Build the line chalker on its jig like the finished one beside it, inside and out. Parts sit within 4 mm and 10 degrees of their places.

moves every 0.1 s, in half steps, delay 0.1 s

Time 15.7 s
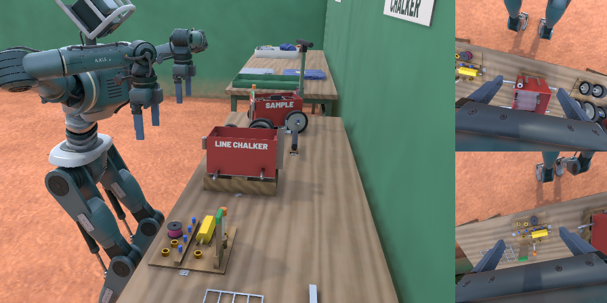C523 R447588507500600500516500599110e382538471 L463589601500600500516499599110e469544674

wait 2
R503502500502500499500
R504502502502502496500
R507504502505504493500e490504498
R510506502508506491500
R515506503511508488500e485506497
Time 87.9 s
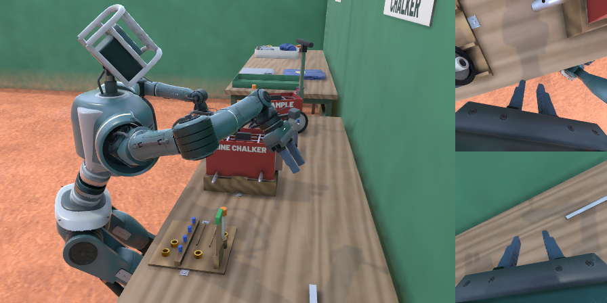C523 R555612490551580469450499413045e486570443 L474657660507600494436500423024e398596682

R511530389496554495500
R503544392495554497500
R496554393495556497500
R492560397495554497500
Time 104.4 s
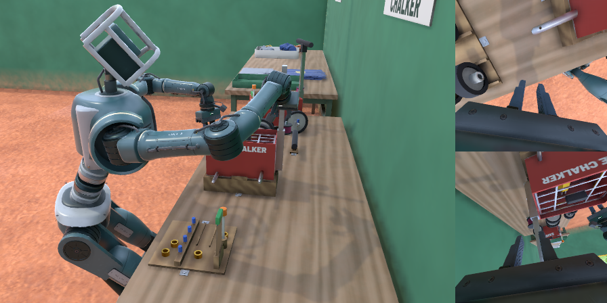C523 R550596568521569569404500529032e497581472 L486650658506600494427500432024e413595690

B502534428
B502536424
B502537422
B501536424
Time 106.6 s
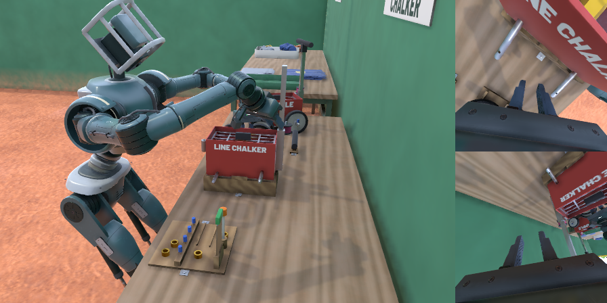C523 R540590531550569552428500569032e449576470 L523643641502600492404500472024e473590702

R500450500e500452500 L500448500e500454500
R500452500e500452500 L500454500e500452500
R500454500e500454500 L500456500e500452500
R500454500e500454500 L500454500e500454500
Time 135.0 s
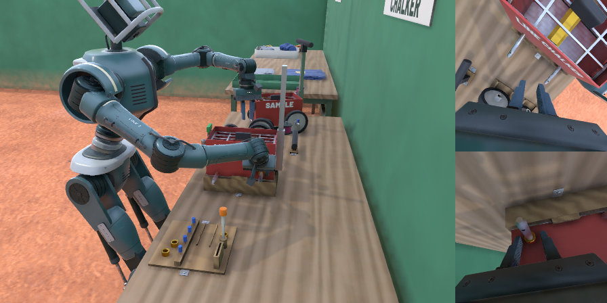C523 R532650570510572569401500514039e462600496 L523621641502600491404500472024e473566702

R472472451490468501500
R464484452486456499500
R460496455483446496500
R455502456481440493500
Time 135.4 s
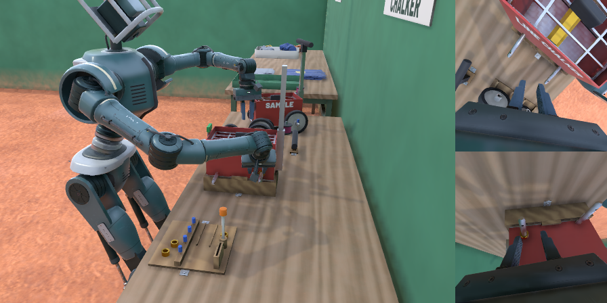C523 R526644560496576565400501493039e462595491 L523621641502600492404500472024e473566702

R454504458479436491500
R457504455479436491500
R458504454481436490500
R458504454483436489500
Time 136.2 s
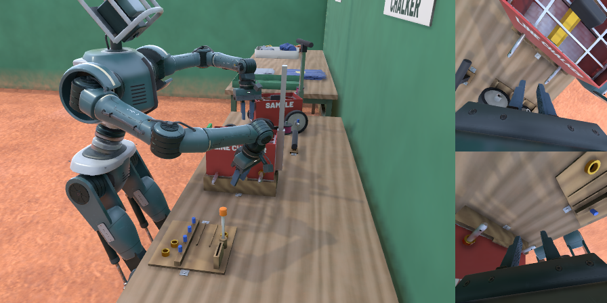C523 R508645539467592522449503414039e462586487 L523621641502600491404500472024e473566702

R467502457495438478500
R467500457498438479500
R468500456498436479500
R468502456498436479500
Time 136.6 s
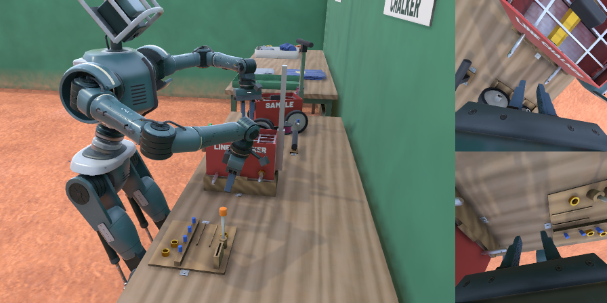C523 R501645530476597506493505400039e456583478 L523621641502600491404500472024e473566702

R468502459499438480500
R468500459499438480500
R469500460502438480500
R469500460507436481500
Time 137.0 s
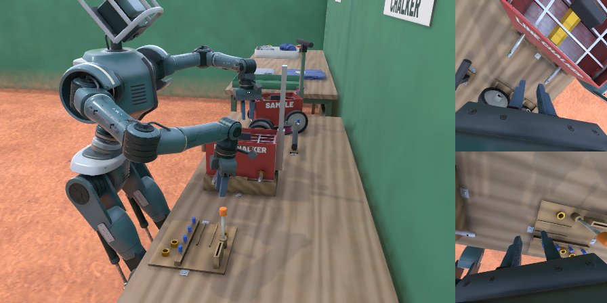C523 R495646522488599499533503406039e449582471 L523621641502600491404500472024e473566702

R468500462511436485500
R466500463514438488500
R466500466517438489500
R466500466518436490500
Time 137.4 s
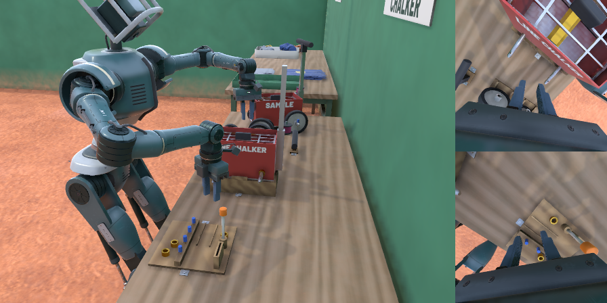C523 R488646514499600504571503430039e436580461 L523621641502600491404500472024e473566702

R465500464518434490500
R465500464517436489500
R462500464517436489500
R463498466518436490500
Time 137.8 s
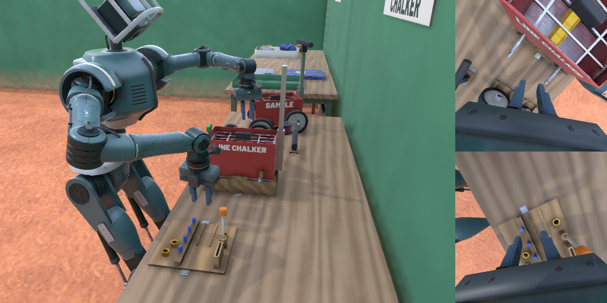C523 R481646507501598517595504470039e421578454 L523621641502600491404500472024e473566702

R462500464519436495500
R460502465519436497500
R461510470517436501500
R467518473515436506500e506500500
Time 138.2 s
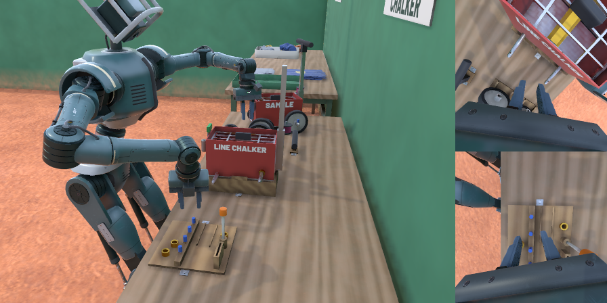C523 R473646500494595531599501515039e410577452 L523621641502600491404500472024e473566702

R471530478516434510500
R475538482516434513500
R474546485514436514500
R477548485513438512500
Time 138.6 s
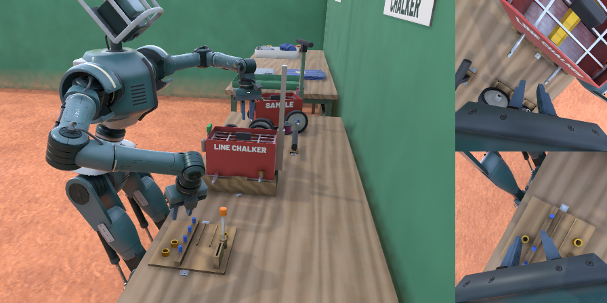C523 R466652495470588535578502562039e416580453 L523621641502600492404500472024e473566702

R480546486510442512500
R484542487509448511500
R489534491506462508500
R492526494507476505500
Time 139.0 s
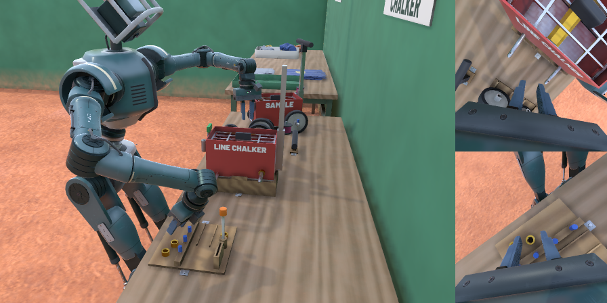C523 R462660493452583528552501586039e423585456 L523621641503600492404500472024e473566702

R496518495503488503500
R499512498500496500500
R500506500
hold
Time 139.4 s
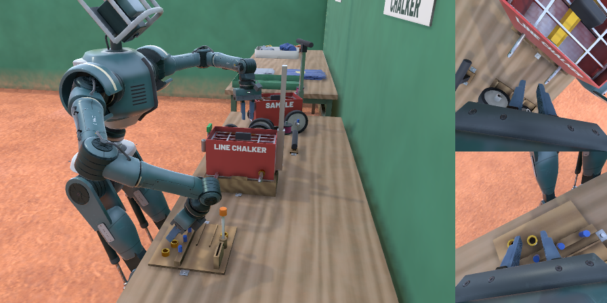C523 R461664491446581524541500591039e426587458 L523621641503600492404500472024e473566702

hold
hold
R500502500
hold
hold
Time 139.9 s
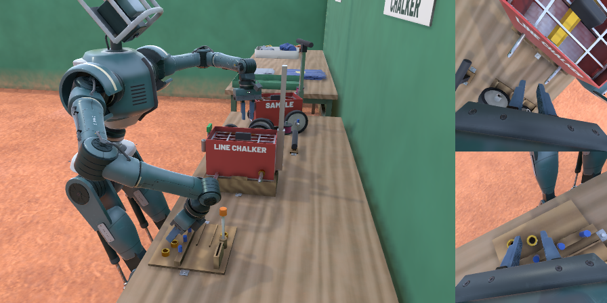C523 R461665491447581524542500591039e426587458 L523621641502600492404500472024e473566702

hold
R500504500
R500512500500498503500
R499520498
R499526498501498502500
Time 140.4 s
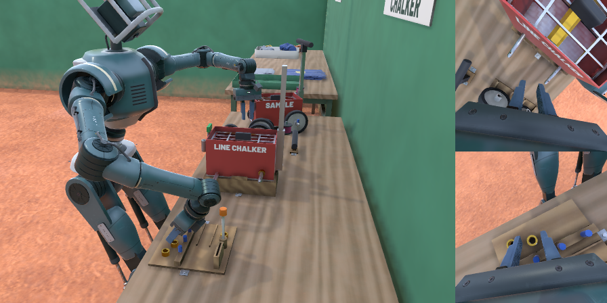C523 R461666491446581524541500591039e427588458 L523621641503600492404500472024e473566702

R499526498501500502500
R497524500
R500516500
R500508500
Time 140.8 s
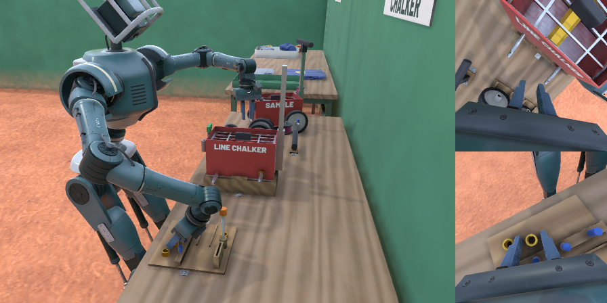C523 R461671491445580525541500591039e428590460 L523621641502600492404500472024e473566702

R500504500
hold
R500504500500500500461
hold
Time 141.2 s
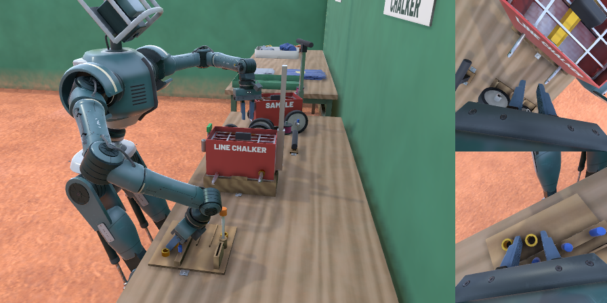C523 R461671491444580524541501591036e428591460 L523621641503600491404500472024e473566702

hold
hold
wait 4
R500500503
R500494503
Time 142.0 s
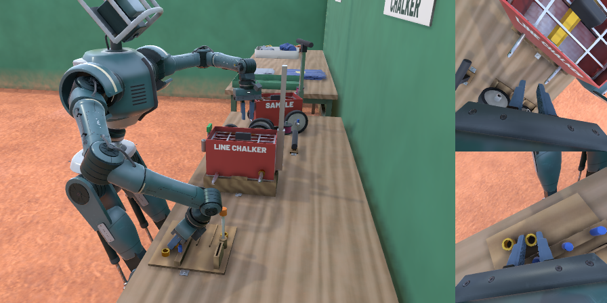C523 R461671491444580524541501591023e429591460 L523621641503600491404500472024e473566702

R500478500
R502462499
R503450500499502498500
R504446505499508498500
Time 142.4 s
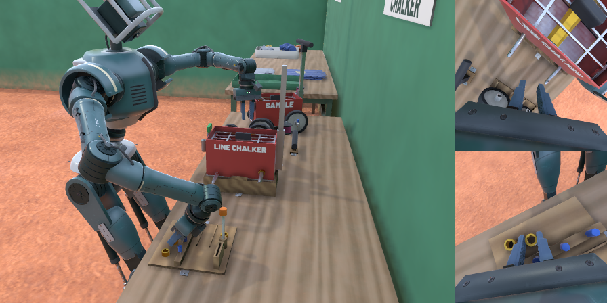C523 R461667491445580524541500591023e427589459 L523621641502600492404500472024e473566702

R506448510495520497500e483470486
R509460516492532494500
R514476522487544490500
R515488527485554489500
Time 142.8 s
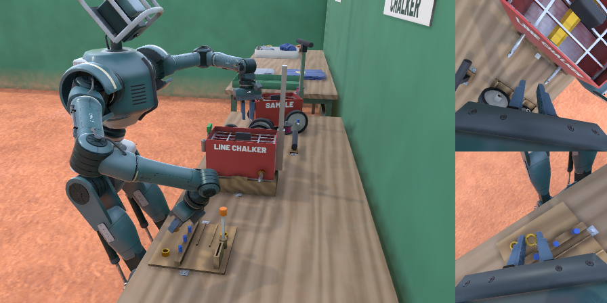C523 R462657493451583528552503585023e424583456 L523621641503600491404500472024e473565702

R517492530483560489500
R519492529483562489500
R519494529481564487500
R518494527483564486500
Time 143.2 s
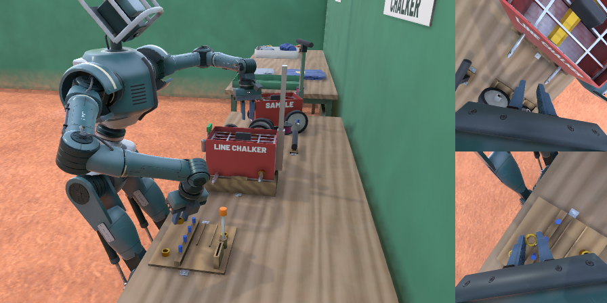C523 R466655499471590532582506557023e417581454 L523621641502600492404500472024e473565702

R518494527481564487500
R519492526482562491500
R516492526482562494500
R515494524482562497500
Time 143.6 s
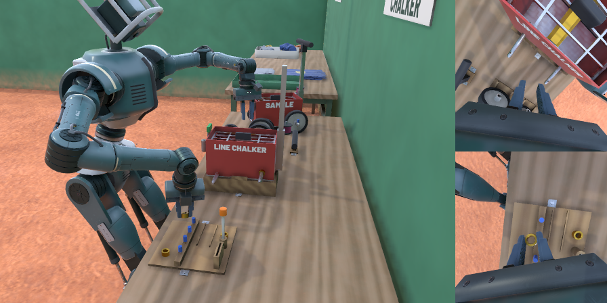C523 R470654505495596526600503509023e412580453 L523621641502600492404500472024e473565702

R512494524480562501500e529502507
R511494525480562507500e542506509
R509494524479564510500e551508514
R508494525479564510500
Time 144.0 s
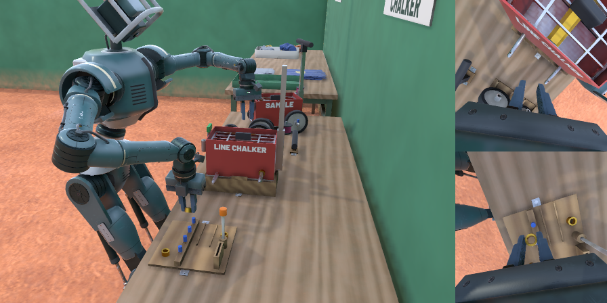C523 R472653509502599513596502471023e417580454 L523621641502600492404500472024e473566702

R508496525481564511500
R506498526483564514500
R506498526486564517500
R505500527489562517500
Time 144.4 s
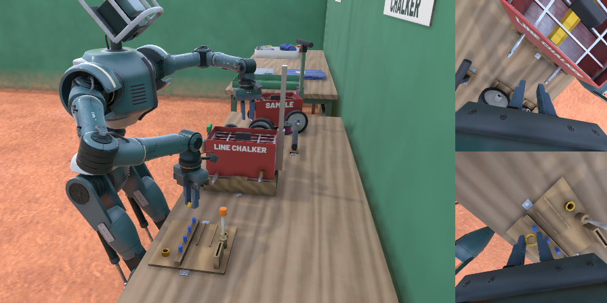C523 R474652514497600498573501431023e429583458 L523621641503600492404500472024e473565702

R503500529490564519500
R505500530491562521500
R503500531494562521500
R503502531497564524500
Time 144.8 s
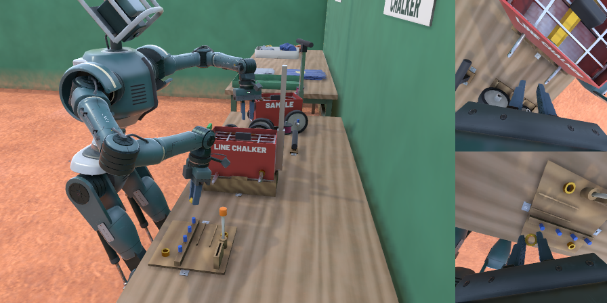C523 R475652520482598494536501407023e439587465 L523621641503600492404500472024e473565702

R504504533501564523500e524512522
R506506535504562523500
R506508535505562522500
R506508535507562523500
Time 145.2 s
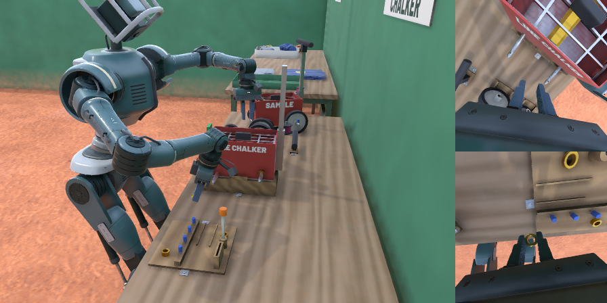C523 R476653527466594505491502400023e445590470 L523621641503600492404500472024e473565702

R508508535508562522500
R508508535511562519500
R511508535514562517500
R514510535517562514500
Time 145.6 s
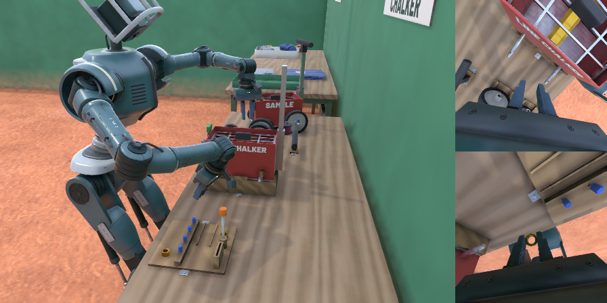C523 R477654534459587527449502414023e444595471 L523621641502600492404500472024e473565702

R515508537520562512500
R517506535522562510500
R517506535523562509500
R518506534523562509500
